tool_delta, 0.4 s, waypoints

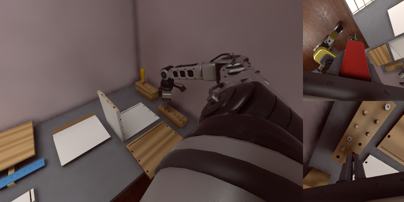R 82 509 574, 0 100 0, -8 0 -100, 6. L -265 111 35, 16 99 -1, 7 0 100, 42. Base. Head -55 40. Camera 1349, 0 64 77, 100 0 0

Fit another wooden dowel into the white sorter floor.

R459524498500500499494 L500500499500500500490 B500500500 E501500
